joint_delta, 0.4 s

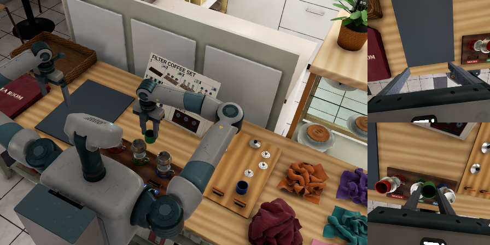R joints 98 8 -88 107 -82 91 -81, 478 74 192, 0 -1 -100, 1 -100 1, 49. L joints 107 87 -89 114 99 -106 29, 422 543 235, 0 0 -100, 0 -100 0, 128. Torso joints 645. Base. Camera -389 -498 1381, 62 29 -73, 46 -89 3

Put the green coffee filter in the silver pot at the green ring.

R511442498497510484554498 L501499501500501499502500 T499 B500500500
